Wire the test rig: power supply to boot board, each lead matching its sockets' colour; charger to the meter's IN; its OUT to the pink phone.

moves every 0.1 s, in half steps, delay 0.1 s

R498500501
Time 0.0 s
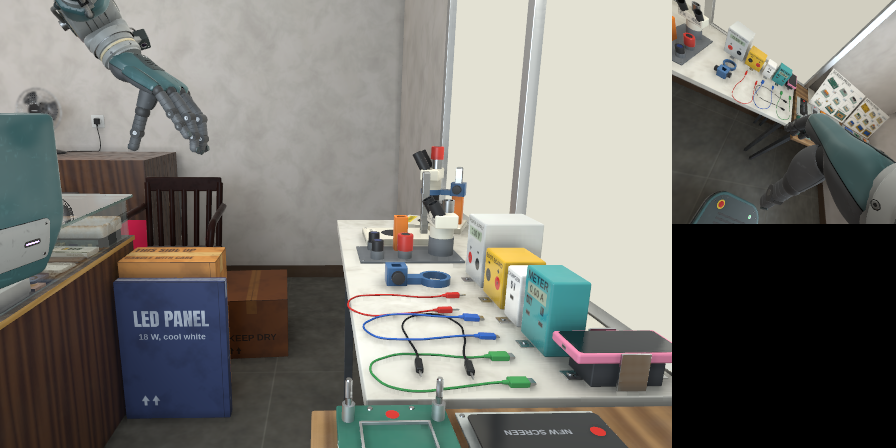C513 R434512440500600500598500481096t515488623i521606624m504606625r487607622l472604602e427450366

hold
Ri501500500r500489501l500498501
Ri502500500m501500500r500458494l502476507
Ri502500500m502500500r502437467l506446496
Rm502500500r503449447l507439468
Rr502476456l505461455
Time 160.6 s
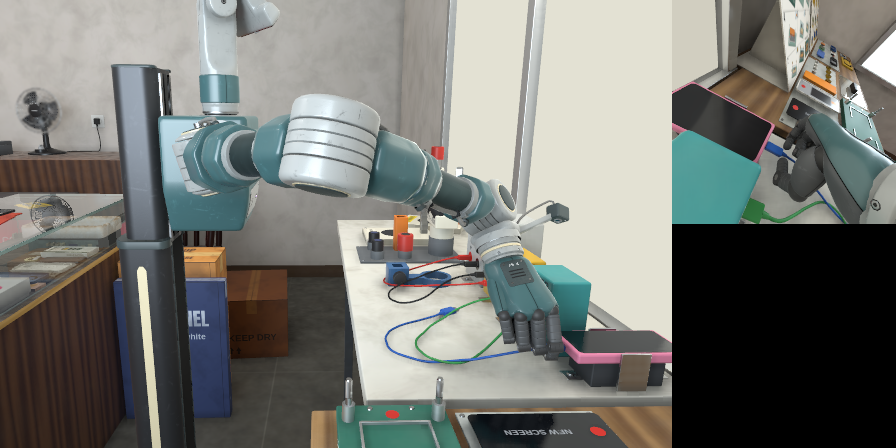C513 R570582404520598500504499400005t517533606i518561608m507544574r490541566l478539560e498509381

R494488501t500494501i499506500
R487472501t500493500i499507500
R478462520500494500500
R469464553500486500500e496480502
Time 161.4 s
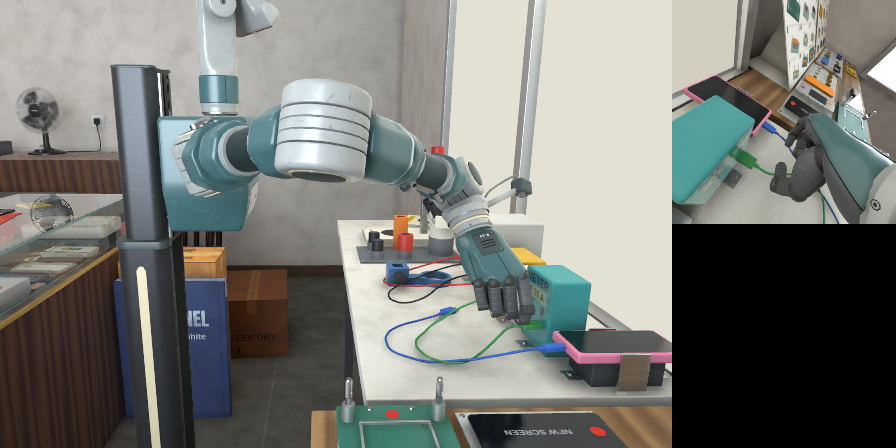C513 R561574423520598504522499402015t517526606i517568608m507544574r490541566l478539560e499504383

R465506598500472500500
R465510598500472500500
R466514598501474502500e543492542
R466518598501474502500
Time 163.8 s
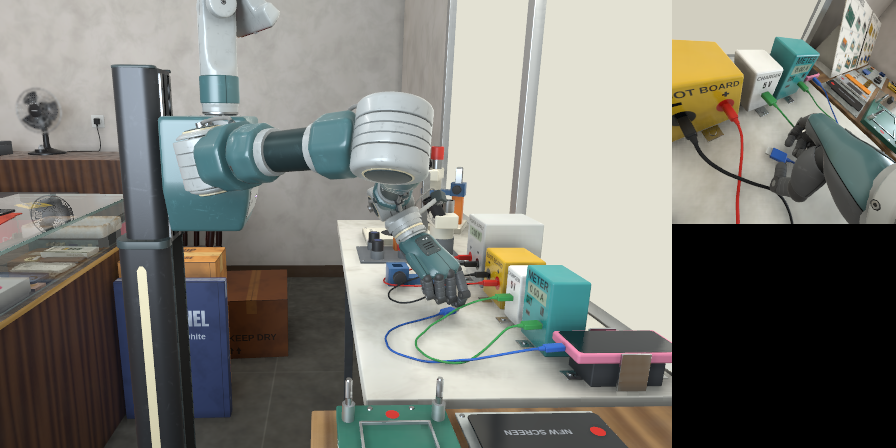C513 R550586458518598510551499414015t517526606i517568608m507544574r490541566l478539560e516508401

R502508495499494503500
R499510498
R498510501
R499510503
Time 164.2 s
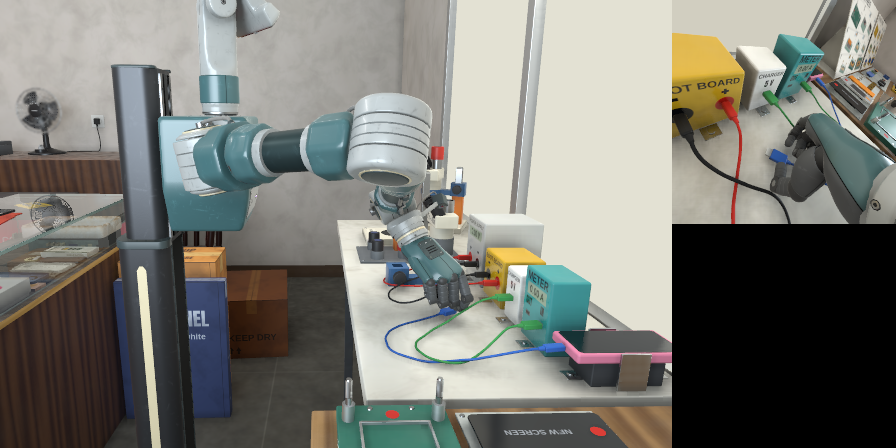C513 R550588457517598510553500415015t517526606i517568608m507544574r490541566l478539560e516508400

R499510503
R498510501
R498510501
R498508501
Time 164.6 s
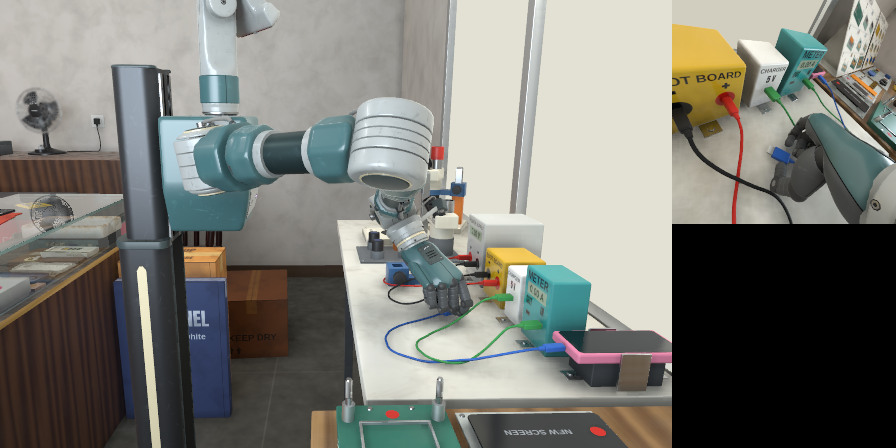C513 R550590457517598510553500415015t517526606i517568608m507544574r490541566l478539560e516510400

R499508503
R497510503
R496510502
R498498501
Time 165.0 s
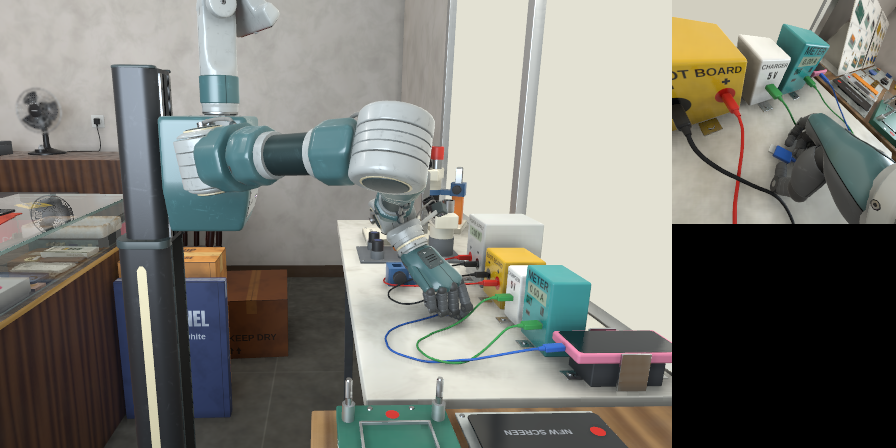C513 R550591457517598510553500415014t517526606i517568607m507544574r490541566l478539560e516510401

hold
hold
hold
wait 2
R496500502
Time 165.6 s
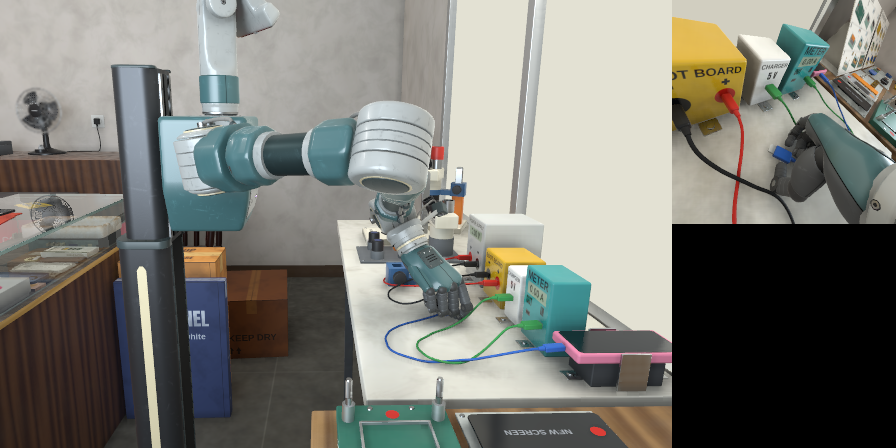C513 R550591457517598510553500415015t517526606i517568608m507544574r490541566l478539560e516510400

Rt500503500i500497500
R496502502t500505500i501495500
hold
Ri501495500
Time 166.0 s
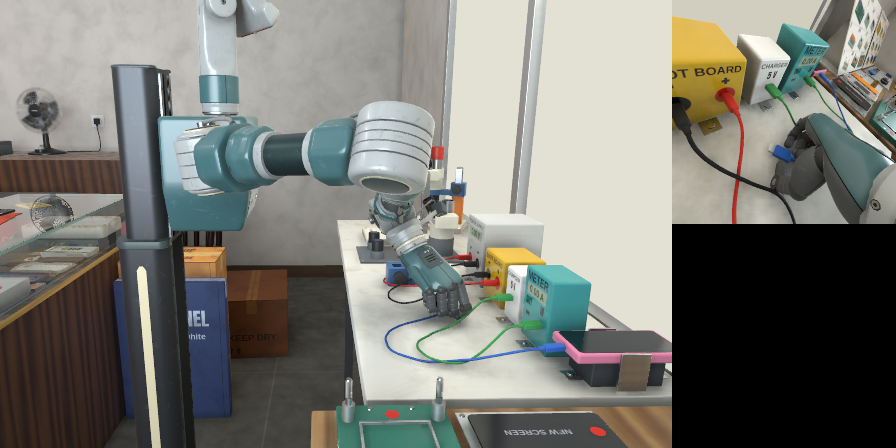C513 R550591457517598511553500415009t518529606i518564608m507544574r490541566l478539560e516510400

Ri500495500
Rt500502500i500495500
Rt500502500i500495500
Rt500502499i501496498
Rt501510496i502490495m500500497r500500497l501501498
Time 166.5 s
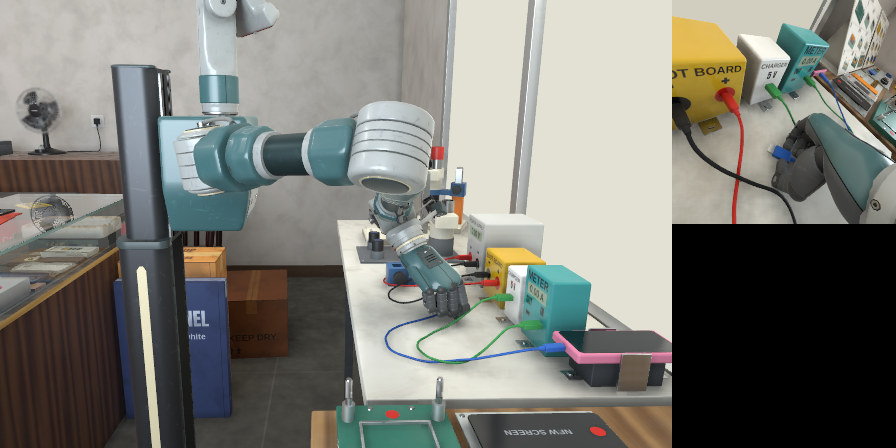C513 R550591457517598510553500415006t518531606i518560608m507544574r490541566l478539560e516510400

Rt501516492i503485491
R498498501t501517491i503483490m500500497r500500497l501501497
R496492502m500500497r500500497
R494480501t502515492i502484491m500500497r500500497l500500498
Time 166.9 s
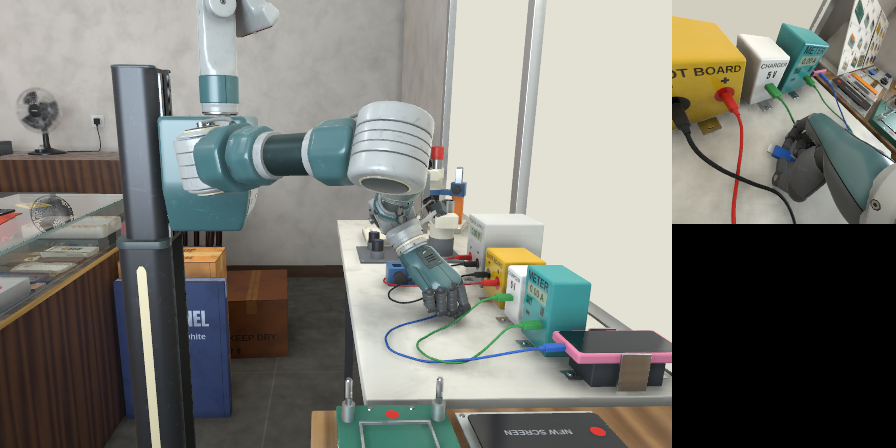C513 R550591457517598510553500415004t518532606i520560608m507544571r490541563l479540557e516510400

R488452492501506497500t501511495i501488493m500500497r500500497l500500498
R482430479504514494500t501508496i501490495m500500497r500500497l500500498
R480432459506526489500m500500497l500501498
R483448442506536484500t501510495i502489494m500500497r500501497l500501498
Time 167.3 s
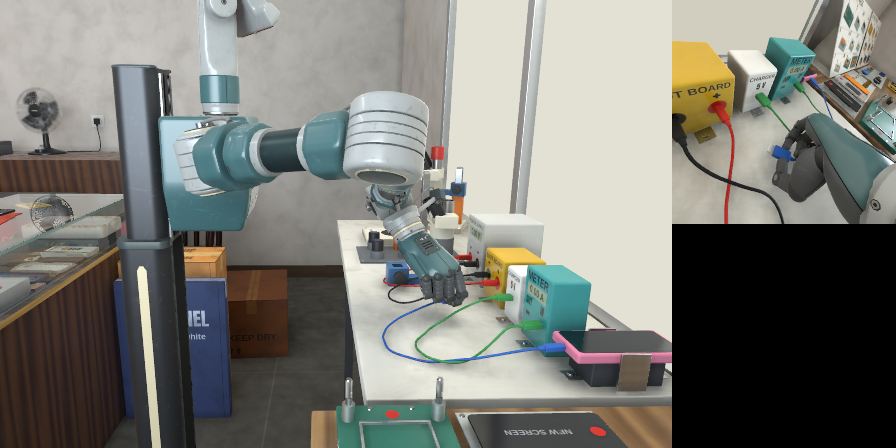C513 R548581454520597511548500412004t518532607i519560609m507544567r490541559l479540554e511506395

R486470432505544482500t501512494i502487493m500500497l500501498
R486488432505544482500t501513493i501485491l500501498
R487502440504538483500t501509496i500489494m500501498r500501498l500501498
R490508452503532486500t501508496i497491495
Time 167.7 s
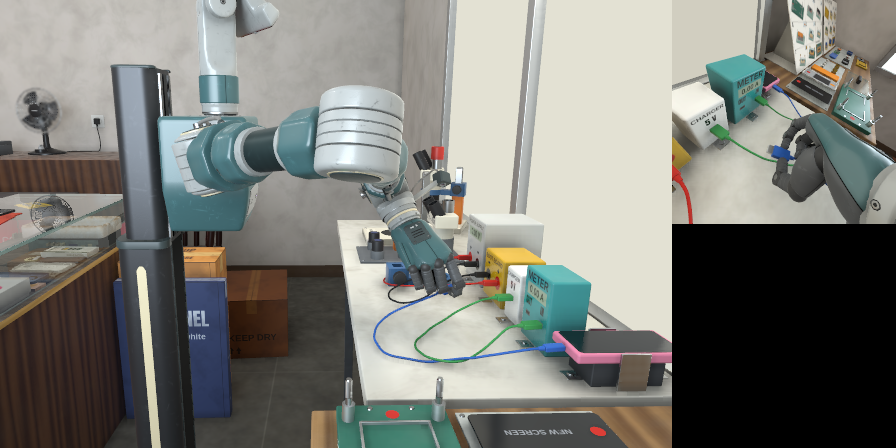C513 R545575439535593507519500402004t517533607i525559609m507544564r490542557l478542552e504507386

R493510468500522489500r499501499e488506488
R494506481499514494500
R497502493498508496500
hold
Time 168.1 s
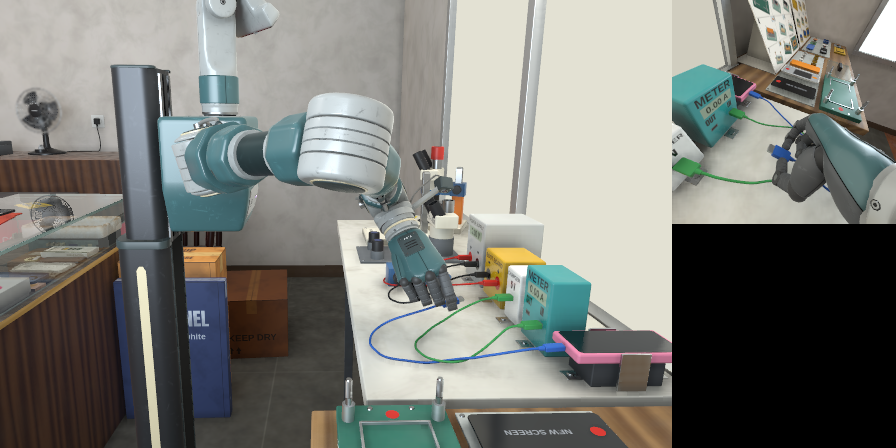C513 R545577433542591502505500400005t518532607i519560609m507545563r490542556l478542551e502508385

R498500501500500500500
hold
hold
hold
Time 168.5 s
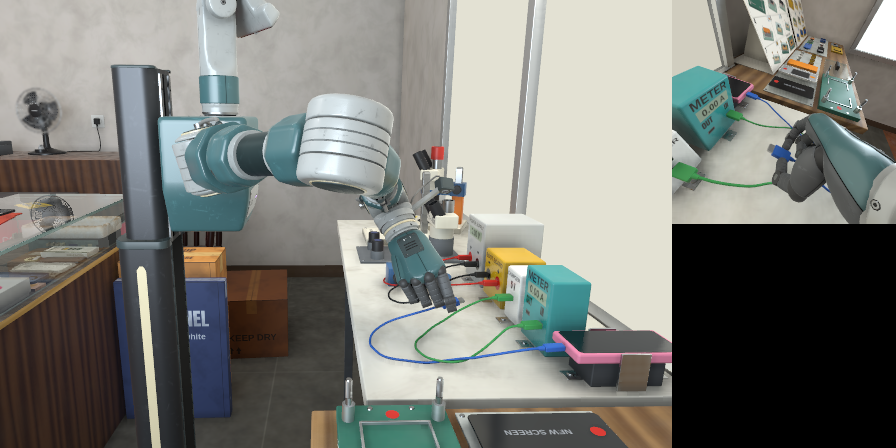C513 R545577433542591502504500400005t518532607i519560609m507545563r490542556l478542551e502508385

hold
hold
R523502503500502509500
R550506504500502520500
R572508505499502529500
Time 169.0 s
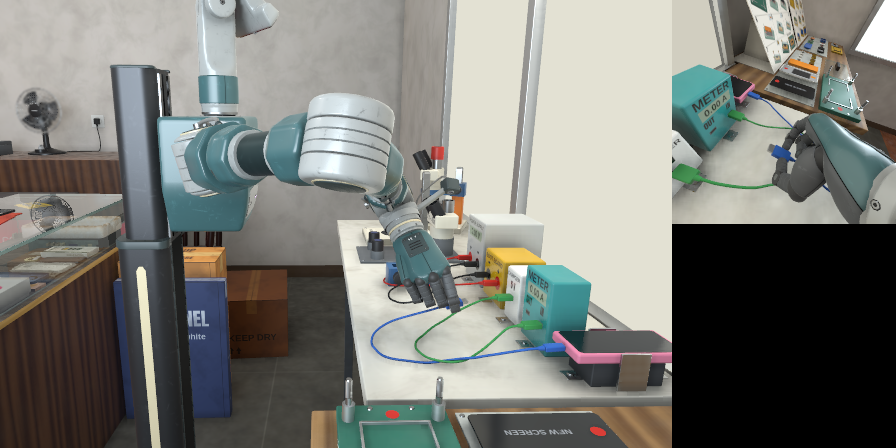C513 R549578433536593501503500400005t518532607i519560609m507545563r490542556l478542551e504508387

R579508505498502531500
R571508504499504527500r500501500
R556506504499502518500t501510495i502489494
R538506503500500509500t501512494i502487493
